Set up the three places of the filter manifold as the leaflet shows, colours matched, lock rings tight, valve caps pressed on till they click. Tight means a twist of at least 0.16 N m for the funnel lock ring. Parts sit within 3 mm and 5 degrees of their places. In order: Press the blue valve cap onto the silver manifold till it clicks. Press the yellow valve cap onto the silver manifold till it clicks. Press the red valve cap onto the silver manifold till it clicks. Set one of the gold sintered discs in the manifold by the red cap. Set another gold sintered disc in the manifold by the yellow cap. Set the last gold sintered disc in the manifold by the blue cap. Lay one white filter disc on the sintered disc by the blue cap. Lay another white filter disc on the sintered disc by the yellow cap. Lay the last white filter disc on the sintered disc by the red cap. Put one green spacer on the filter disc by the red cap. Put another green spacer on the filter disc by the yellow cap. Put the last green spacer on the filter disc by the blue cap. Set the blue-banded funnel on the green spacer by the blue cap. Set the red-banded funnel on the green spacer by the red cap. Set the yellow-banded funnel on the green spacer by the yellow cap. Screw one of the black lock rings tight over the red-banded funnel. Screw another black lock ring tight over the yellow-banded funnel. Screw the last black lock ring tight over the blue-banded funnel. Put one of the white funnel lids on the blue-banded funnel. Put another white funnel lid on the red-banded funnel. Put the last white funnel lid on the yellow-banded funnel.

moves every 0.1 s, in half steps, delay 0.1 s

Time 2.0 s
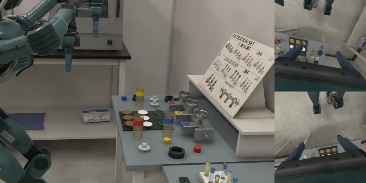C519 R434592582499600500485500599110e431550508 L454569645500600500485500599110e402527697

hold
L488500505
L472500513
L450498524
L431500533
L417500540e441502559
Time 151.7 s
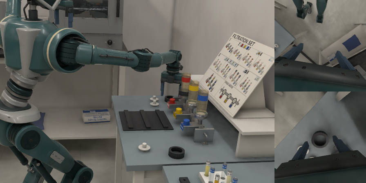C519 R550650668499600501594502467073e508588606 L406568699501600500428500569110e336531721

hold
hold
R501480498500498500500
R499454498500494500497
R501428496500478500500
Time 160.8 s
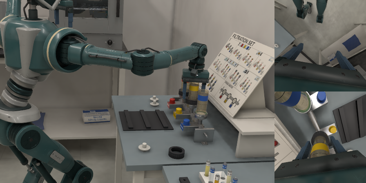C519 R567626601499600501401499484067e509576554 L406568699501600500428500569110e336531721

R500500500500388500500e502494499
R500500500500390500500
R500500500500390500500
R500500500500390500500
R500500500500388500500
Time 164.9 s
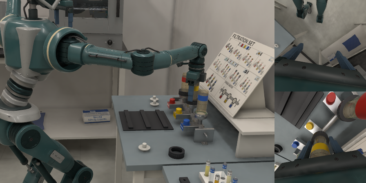C519 R567626601499600501563500578059e509576554 L406568699500600500428500569110e336531721

R500500500500610500500
R500500500500612500500
R500500500500612500500
R500500500500610500500
R500500500498612499500
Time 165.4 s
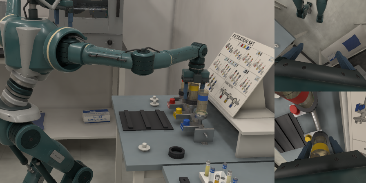C519 R567626601499600501599501487059e509576554 L406569699500600500428500569110e336531721

R500500500498612499500
R500500500501610498500
R500500500501610498500e499494496 Le501500498
R500500500500612500500
R500500500500612500500
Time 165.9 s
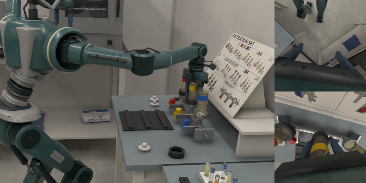C519 R567626601499600501540502408059e509576554 L406569699500600500428500569110e336531721

R500500500500612500500
R500500500500610500500
R500500500500610500500
R500500500500610500500
R500500500500612500500
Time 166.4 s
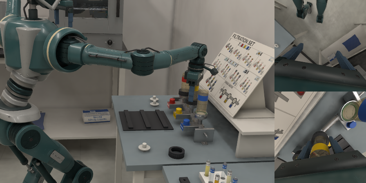C519 R567626601499600501442501419059e509576554 L406568699501600500428500569110e336531721

R500500500500612500500e502496501
R500500500500610500500
R500500500500610500500
R500500500500610500500
R500500500500604500500
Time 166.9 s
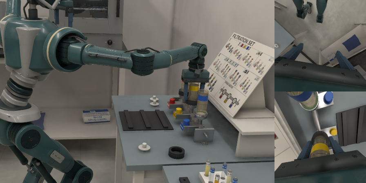C519 R567626601499600501400499508059e509576554 L406569699500600500428500569110e336531721

R500500500500588500500
R500500500500562500500
R500500500500528500500
hold
R500500500500500500500
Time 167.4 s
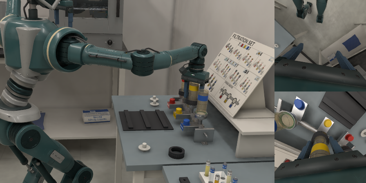C519 R567626601499600501420499560059e509577554 L406568699500600500428500569110e336531721

hold
R500500500500500500508
hold
hold
hold
R500500500500480500500
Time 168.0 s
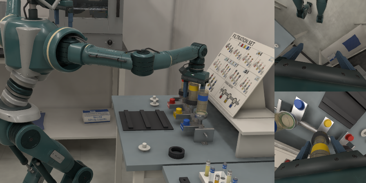C519 R567626601499600501420499560067e509577554 L406568699501600500428500569110e336531721

R500500500500446500500
R500500500500416500500
R500500500500398500500e501494498
R500500500500392500500
R500498500500390500500
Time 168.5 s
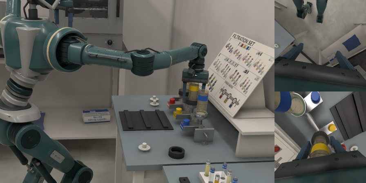C519 R567626601499600501400499499067e509576554 L406568699501600500428500569110e336531721

R500500500500390500500
R500500500500388500500
R500500500500388500500
R500500500500390500500
R500500500500390500500
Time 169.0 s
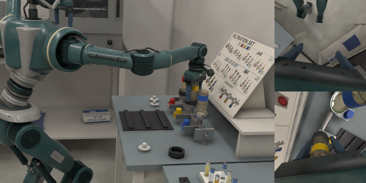C519 R567626601499600501449500414067e509576554 L406569699500600500428500569110e336531721

R500500500500388500500
R500500500500388500500
R500500500500388500500e502494499
R500500500500390500500
R500498500500390500500
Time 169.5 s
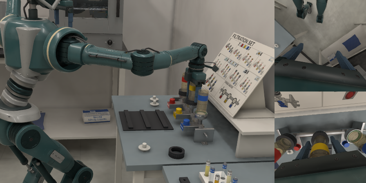C519 R567626601499600501549501413067e509576554 L406569699500600500428500569110e336531721

R500500500500390500500
R500500500500390500500
R500500500500390500500
R500500500500388500500
R500500500500394500500
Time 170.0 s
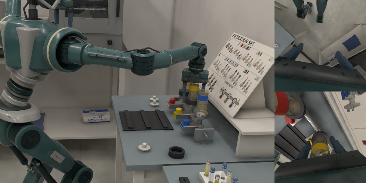C519 R567626601499600501600501496067e509576554 L406568699501600500428500569110e336531721

R500500500500402500500
R500500500500428500500
R500500500500466500500
hold
hold
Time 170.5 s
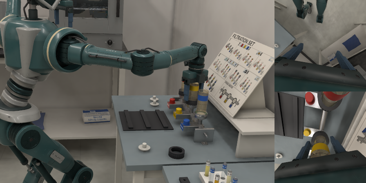C519 R567626601499600501583500555067e509576554 L406568699500600500428500569110e336531721

R500500500500500500489
hold
hold
hold
R500500500500506500500
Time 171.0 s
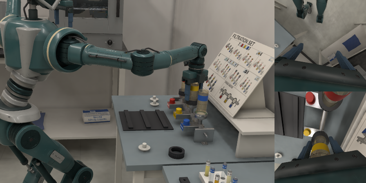C519 R567626601499600501583500555058e509576554 L406569699500600500428500569110e336531721

R500500500500536500500e502494501
R500500500500572500500
R500500500500596500500
R500500500500606500500
R500500500500610500500
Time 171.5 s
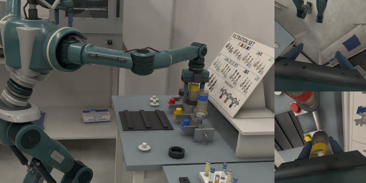C519 R567626601499600501600501493058e509576554 L406569699500600500428500569110e336531721

R500500500500612500500
R500500500500612500500
R500500500500610500500e501496498
R500500500500610500500
R500500500500612500500
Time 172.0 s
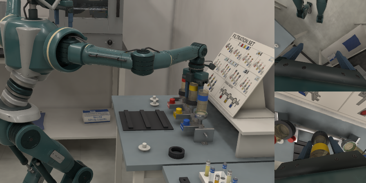C519 R567626601499600501545501411058e509576554 L406569699500600500428500569110e336531721

R500500500500612500500
R500500500500610500500
R500500500500610500500
R500500500500612500500
R500500500500610500500e501496498
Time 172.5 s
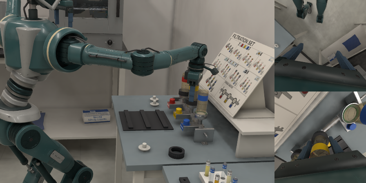C519 R567626601499600501447500415058e509576554 L406568699501600500428500569110e336531721

R500502500498610499500
R500500500498612499500
R500500500500612500500
R500500500500612500500
R500500500500610500500
